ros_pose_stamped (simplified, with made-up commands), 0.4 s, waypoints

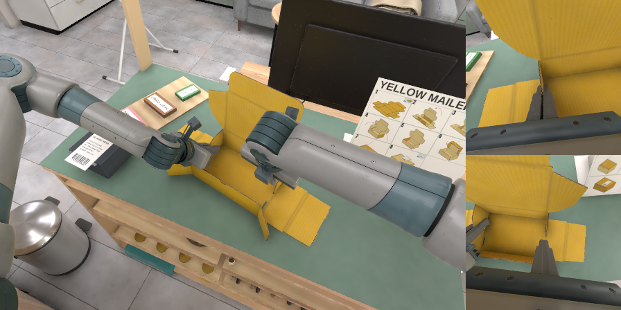R 610 34 926, 34 4 -94, -1 -100 -4, 0. L 664 265 820, 73 -1 -68, -1 -100 0, 2. Base. Camera 247 -75 1490, 51 33 -79, 58 -81 4
right_pose: {position: {x: 0.6099, y: 0.0342, z: 0.9260}, orientation: {x: -0.984, y: 0.008, z: -0.175, w: 0.020}}
right_gripper: {position: 0.0000}
left_pose: {position: {x: 0.6644, y: 0.2648, z: 0.8197}, orientation: {x: 0.916, y: -0.005, z: 0.400, w: 0.002}}
left_gripper: {position: 0.0021}
base: {forward: 0.0000, left: 0.0000, turn_left: 0.000}

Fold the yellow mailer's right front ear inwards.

right_pose: {position: {x: 0.5073, y: -0.0145, z: 0.9125}, orientation: {x: -0.986, y: 0.017, z: -0.096, w: 0.132}}
left_pose: {position: {x: 0.6641, y: 0.2650, z: 0.8061}, orientation: {x: 0.924, y: -0.008, z: 0.383, w: 0.004}}
left_gripper: {position: 0.0000}
base: {forward: -0.0001, left: -0.0002, turn_left: 0.000}
